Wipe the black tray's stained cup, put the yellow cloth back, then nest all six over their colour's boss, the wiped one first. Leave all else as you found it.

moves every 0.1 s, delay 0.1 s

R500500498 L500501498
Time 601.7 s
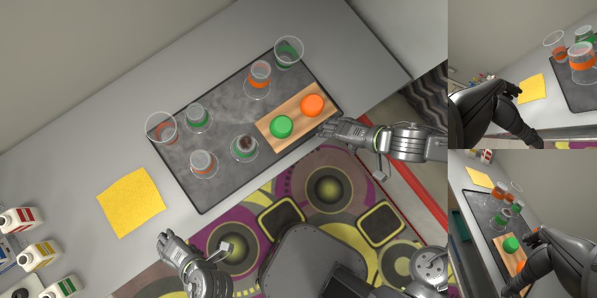C580 R568704286500600500414500551080t513490603i518589604m503590605r489590602l476588586e656636254 L469702223500600500586500449081t513510603i518411604m503410605r489410602l476412586e487648135

B503500495
B510499484
R500501500 L500501500 B520498468
B529496453
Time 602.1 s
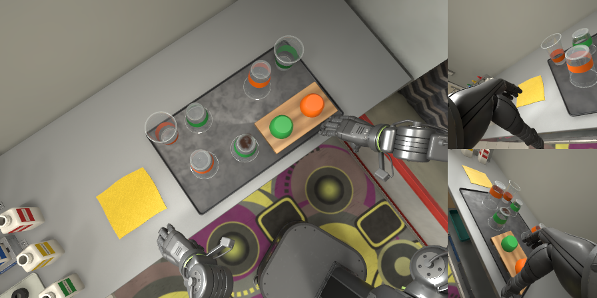C580 R570703288500600500416500554080t513490603i518589604m503590605r489590602l476588586e657636254 L469701228500600500584500446081t513510603i518411604m503410605r489410602l476412586e485648138

B536495441
B540494434
B542494430
B542494430
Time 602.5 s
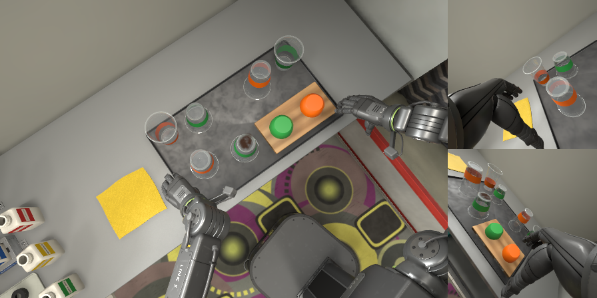C580 R582704302500600500427500568080t513490603i518589604m503590605r489590602l476588586e661636252 L472702261500600500573499432081t513510603i518411604m503410605r489410602l476412586e473648166

B540495435
B534495444
B527496456
B518498470
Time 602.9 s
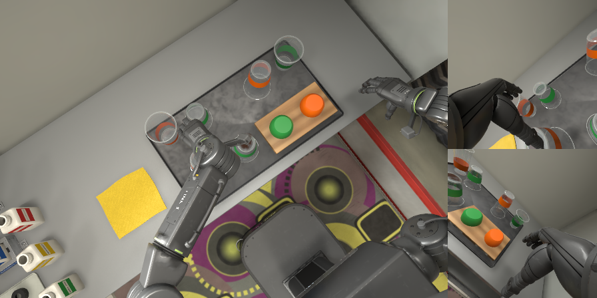C580 R597704313500600500441500580080t513490603i518589604m503590605r489590602l476588586e666636249 L481702293500600499560499420081t513510603i518411604m503410605r489410602l476412586e465648201

B508500486
hold
hold
hold
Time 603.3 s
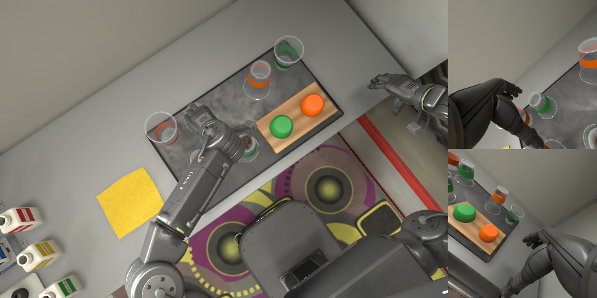C580 R601703314500600500444500583080t513490603i518589604m503590605r489590602l476588586e667636248 L484701299500600500556500417081t513510603i518411604m503410605r489410602l476412586e464648211

hold
L493489495500501500500
L485478487500503500500
L472483475500504500500
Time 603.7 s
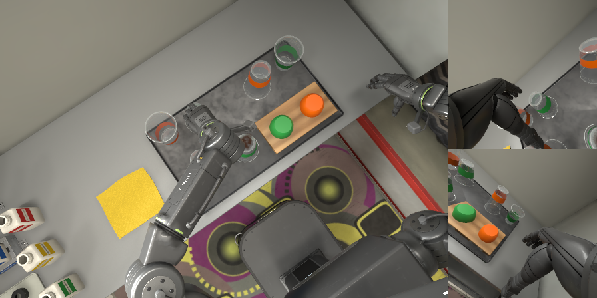C580 R601704315500600499444500583080t513490603i518589604m503590605r489590602l476588586e667636248 L483700298500600500556500417081t513510603i518411604m503410605r489410602l476412586e463648210

L460500466500504500500
L453517462500504500500e472512456
L451526462500504500500e474516456
L452529463500504500500e477518456
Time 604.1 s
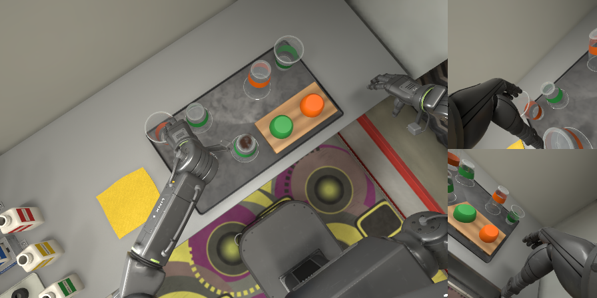C580 R601704314500600500444500583080t513490603i518589604m503590605r489590602l476588586e667636248 L471699289500600500552500415081t513510603i518411604m503410605r489410602l476412586e455649198

L454530462500504500500e480520456
L454531462500504500500
L454531462500504500500
L453531462500504500500
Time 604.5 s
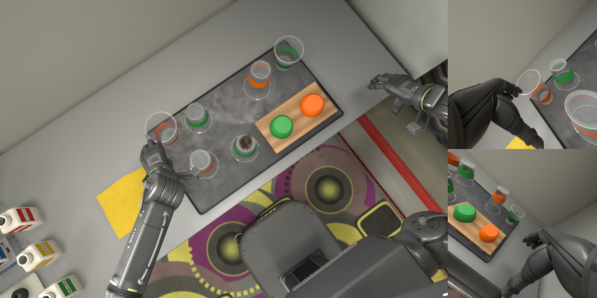C580 R601704315500600500444500583080t513490603i518589604m503590605r489590602l476588586e667636248 L452710275500600500547500412081t513510603i518411604m503410605r489410602l476412586e447656182

L453531462500504500500
L453531462500504500500
L454531463500504500500e498516467
L457535465500504500500
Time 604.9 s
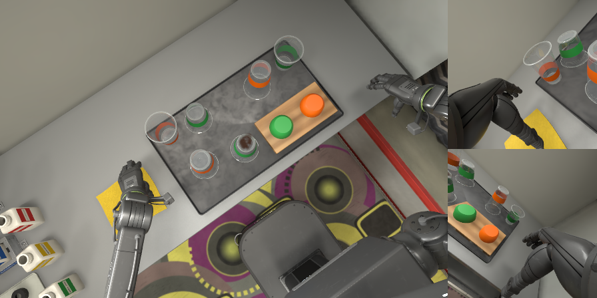C580 R601704315500600500444500583080t513490603i518589604m503590605r489590602l476588586e667636248 L435721262500600500542500409081t513510603i518411604m503410605r489410602l476412586e444665167

L461541468500504500500
L468550474500504500500
L476555480500503501500
L485552487500502501500
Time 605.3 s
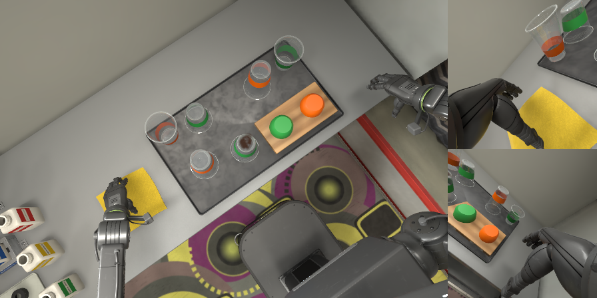C580 R601704314500600500444500583080t513490603i518589604m503590605r489590602l476588586e667636248 L422736252501600500537500407081t513510603i518411604m503410605r489410602l476412586e443671159

L493544493
L498532497
L500522498
L501512499
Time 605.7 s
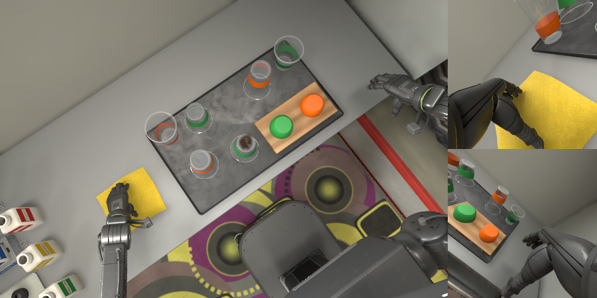C580 R600704315500600500444500583080t513490603i518589604m503590605r489590602l476588586e667636248 L419751250500600500536500407081t513510603i518411604m503410605r489410602l476412586e443677161

L501505500500500500500
hold
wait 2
Lt500495501i500505501m500505500r500505500l500503502
hold
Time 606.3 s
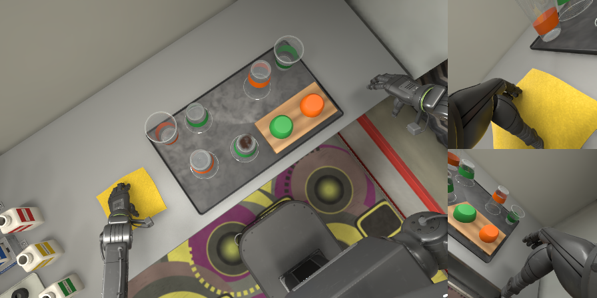C580 R601704315500600500444500583080t513490603i518589604m503590605r489590602l476588586e667636248 L419752250500600500536500407081t513511603i518411604m503410605r489410602l476412586e443678162

Li500506501m500505500r500505500l500503502
Lt500493500i500506500m500506500r500505500l500504502
Lm500506500r500505500
Lt500494500i500505500m500506500r500505500l500503502
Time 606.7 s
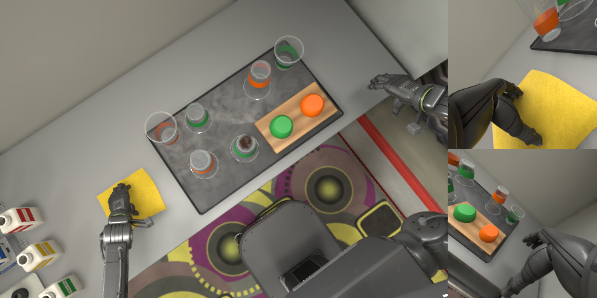C580 R601704315500600500444500583080t513490603i518589604m503590605r489590602l476588586e667636248 L419752250500600500536500407078t513506604i518417605m503415605r490416602l476415588e443678162

Lt500493500i500506500m500506500r500505500
Lt500493500i500506500m500506500r500505500l501503501
Lt500493500i500506500m500506500r500505500l500505502
Lt500493500i500506500m500505500r500505500l500506501
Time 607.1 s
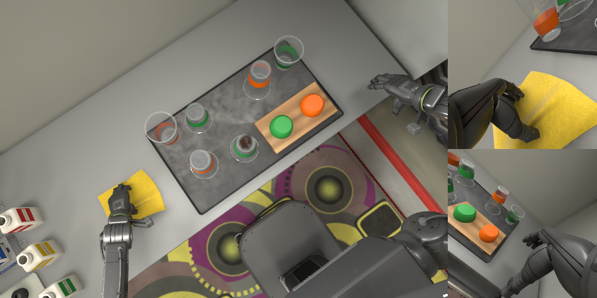C580 R601704315500600500444500583080t513490603i518589604m503590605r489590602l476588586e667636248 L419752250500600500536500407061t513497604i517424605m503423605r490423602l477421590e443678162

Lt500494500i500506500m500505500r500505500l500505501
Lt500494500i500506500m500505500r500505500l500504500
Lt500495500i500506500m500505500r500505500l500501499
Lt500495500i500505500m500505500r500505500l499498499
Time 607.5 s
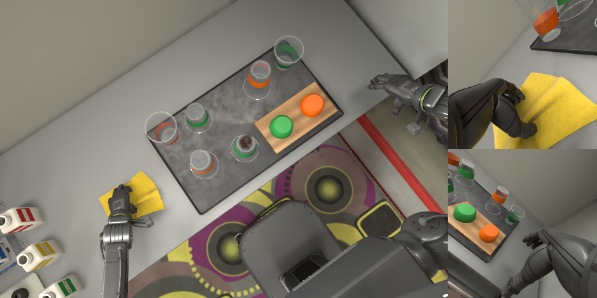C580 R601704315500600500444500583080t513490603i518589604m503590605r489590602l476588586e667636248 L419752250500600500536500407050t512491604i517430605m503429605r490429602l478430593e443678162

Li500505500m500504500r500505500l499497498
Lt500496500i500505500m500504500r500505500l499497498
Lt500496500m500504500r500505500l499497498
Lt500496500i500504500m500504500r500505500l499493498
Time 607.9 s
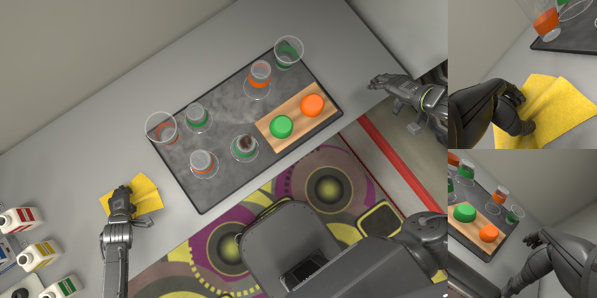C580 R601704315500600500444500583080t513490603i518589604m503590605r489590602l476588586e667636248 L419752250500600500536500407038t512486604i517436605m503435605r490436602l478432593e443678162

Lt500496500i500504500m500504500r500505500
Lt500496500i500504500m500504500r500505500
Li500504500m500504500r500505500
Lt500496500i500504500m500504500r500505500
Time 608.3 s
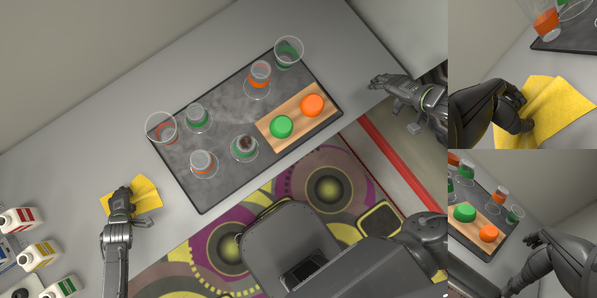C580 R601704315500600500444500583080t513490603i518589604m503590605r489590602l476588586e667636248 L419752250500600500536500407030t512482604i517441605m504440605r490442602l477428593e443678162

Li500504500m500504500r500505500
Lt500496500i500504500m500504500r500505500
Li500504500m500504500r500505500
Lt500496500i500504500m500504500r500505500
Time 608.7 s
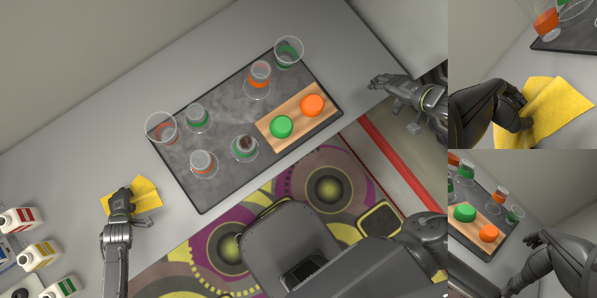C580 R601704315500600500444500583080t513490603i518589604m503590605r489590602l476588586e667636248 L419752250500600500536500407022t512479604i517445605m504444605r490448602l477428593e443678162

Lt500496500i500505500m500504500r500505500
Lt500496500i500505500m500504500r500505500
Lt500495500i500505500m500504500r500506500
Lt500495500i500506500m500505500r500506500
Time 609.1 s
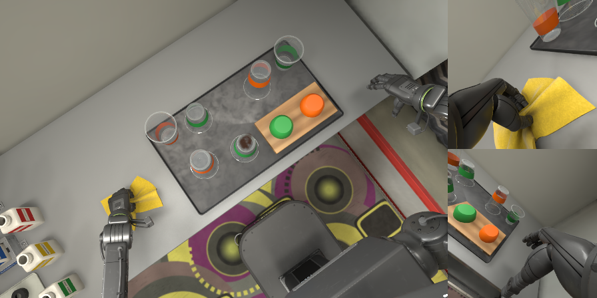C580 R601704315500600500444500583080t513490603i518589604m503590605r489590602l476588586e667636248 L419752250500600500536500407015t512477605i517450606m504448605r490454603l477428592e443678162

Lt500494500i500506500m500505500r500506499
Lt500493499i500507499m500505500r500505499
Lt500497499i500508498m500506500
Li500508498m500506500
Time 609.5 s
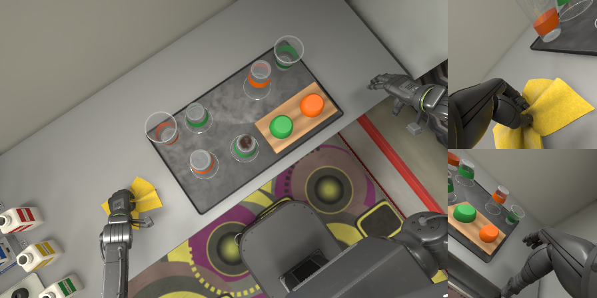C580 R601704315500600500444500583080t513490603i518589604m503590605r489590602l476588586e667636248 L419752250500600500536500407010t513475605i517454607m503452606r490460602l477427592e443678162

Li500503499m500507499
Lm500507499
Lt500486497i499506498m500503498
Lt501477492i499511495m501505496
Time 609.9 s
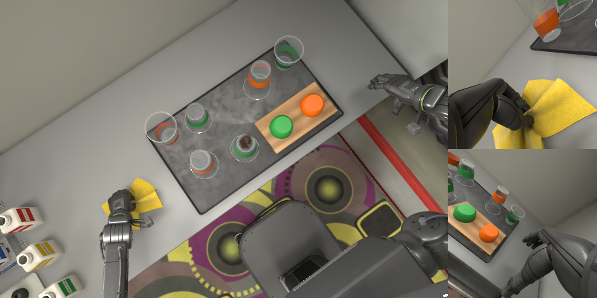C580 R601704315500600500444500583080t513490603i518589604m503590605r489590602l476588586e667636248 L419752250500600500536500407008t513478605i518458605m503458606r490462602l477427592e443678162

Lt502470488i498515493m501506495l500499500
Lt502471489
L500502499
hold
Lm501508496
hold
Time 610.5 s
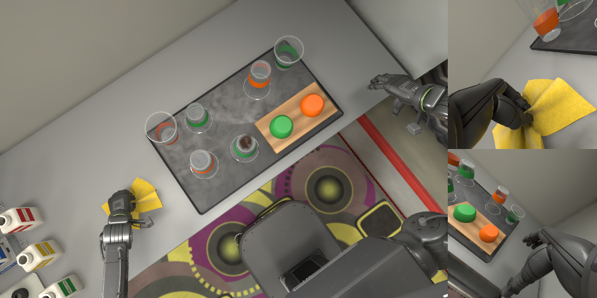C580 R601704315500600500444500583080t513490603i518589604m503590605r489590602l476588586e667636248 L419752250500600500536500407005t514475605i519458606m503457605r490462602l476426592e443678162

Lm500508496
hold
hold
hold
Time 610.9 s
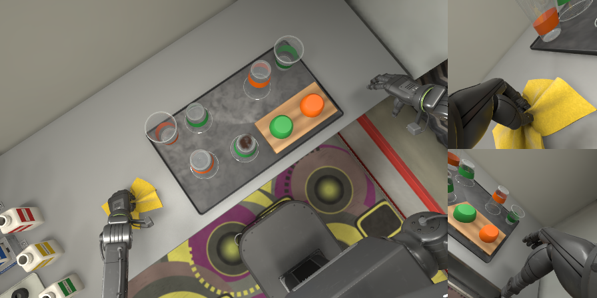C580 R601704315500600500444500583080t513490603i518589604m503590605r489590602l476588586e667636248 L419752250500600500536500407005t514475605i519458606m504457605r490462602l476426592e443678162

L500484499e501491496
L500466499e501486492
L500446500e502482488
L501438499e503482486
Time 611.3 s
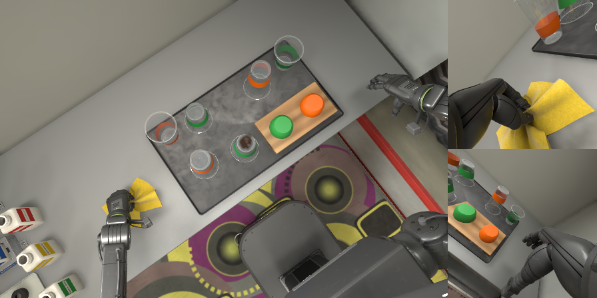C580 R600704315500600500444500583080t513490603i518589604m503590605r489590602l476588586e667636248 L419747250500600500536500407005t514475605i519458606m503458605r490462602l476426592e443676160

L501433499e503482489
L502433500e503483492
L507433503e503481496
L514437506500501500500e503480500
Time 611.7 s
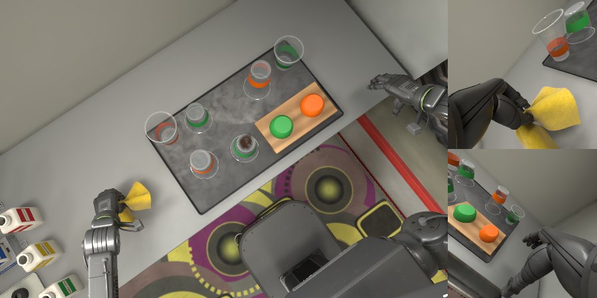C580 R601704314500600500444500583080t513490603i518589604m503590605r489590602l476588586e667636248 L419728249500600500536500407005t514475605i519458606m503457605r490462602l476426592e444670156

L529446512500503500500
L542458519499504500500
L553472524499504500500
L558484527500504500500
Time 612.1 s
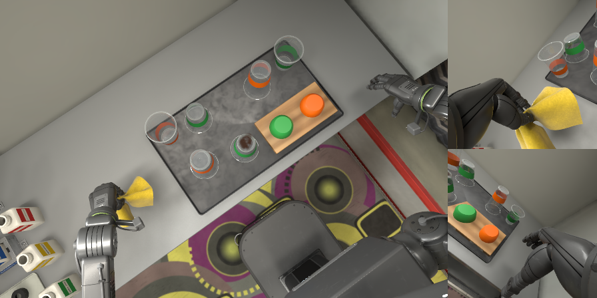C580 R600704314500600500444500583080t513490603i518589604m503590605r489590602l476588586e667636248 L427705253500600500534500406005t514475605i519458606m503457605r490462602l476426592e445663157

L561492528500504499500e502483527
L561497528500504499500e503482531
L562499528500504499500t501472489m501508496e505481535
L562500528500504500500
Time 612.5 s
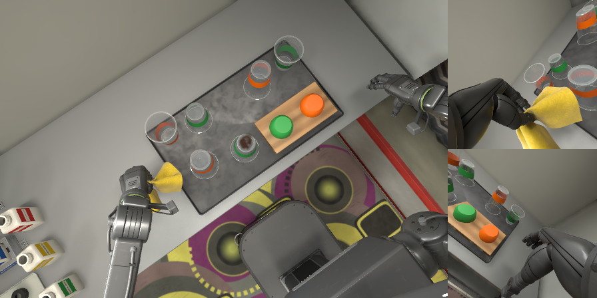C580 R600704315500600500444500583080t513490603i518589604m503590605r489590602l476588586e667636248 L448700263500600500530500405005t514475605i519458606m503457605r490462602l476426592e445657166

L562500528500504500500
L562500528501504500500
L562500527501504499500e515484545
L562500527501504499500e518483545
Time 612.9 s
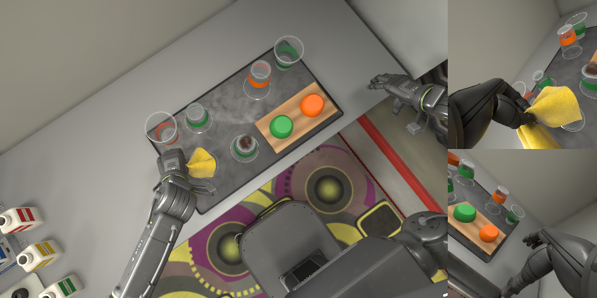C580 R601704315500600500444500583080t513490603i518589604m503590605r489590602l476588586e667636248 L470700273499600499525500403004t515474605i519458606m503457606r490462602l476426592e448652180

L561500527500504499500e522484548
L561500528500504500500e525488549
L561503528e528491549
L558507526501503500500e529495546
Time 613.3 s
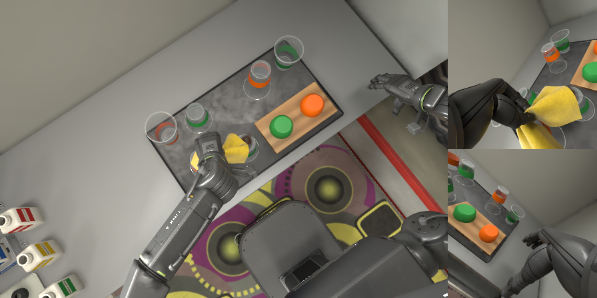C580 R601704315500600500444500583080t513490603i518589604m503590605r489590602l476588586e667636248 L489700282500600499521499402004t515474605i519458606m503457606r490462602l476426592e456646197

L546515520501503499500e523501537
L531521513501503499500
L515518506
L506510501i496516492
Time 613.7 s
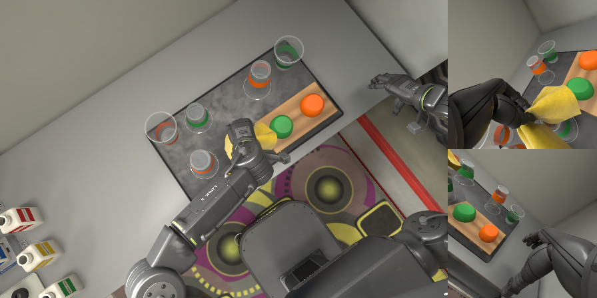C580 R601704315500600500444500583080t513490603i518589604m503590605r489590602l476588586e667636248 L509704291500600499518499402004t515474605i519458606m503458606r490462602l476426592e465646211

hold
R500500498
hold
hold
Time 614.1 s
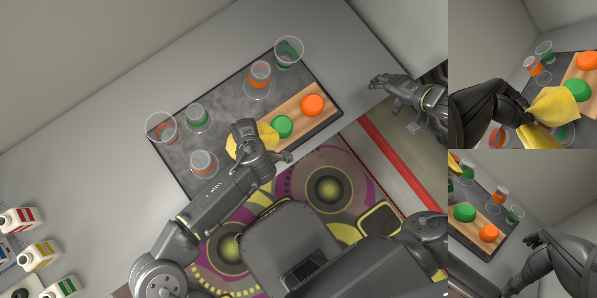C580 R601704315500600500444500583080t513490603i518589604m503590605r489590602l476588586e667636248 L511706292500600500517500401004t515474605i519457606m503457606r490462602l476426592e465647212

hold
L499501497
hold
L499501497
